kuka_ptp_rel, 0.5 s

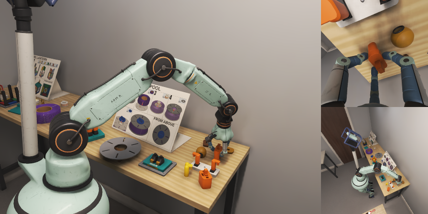R joints 24 45 77 18 47 -88, 578 -215 902, 17 12 -98, 60 78 20, 39, tips 0 -25 147, 25 15 147, -25 14 147. Torso joints 285. Base. Camera -342 -753 1550, 65 65 -39, 71 -70 1

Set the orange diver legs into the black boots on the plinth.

PTP_REL {A1 -0.01, A2 -0.65, A3 0.17, A4 -0.17, A5 0.40, A6 0.48}
GRIP(20.2)
SET_thumb({thumb_x 0.0, thumb_y 4.7, thumb_z -2.5})
SET_index({index_x -6.6, index_y -4.3, index_z -3.3})
SET_middle({middle_x 5.3, middle_y -2.4, middle_z -1.8})
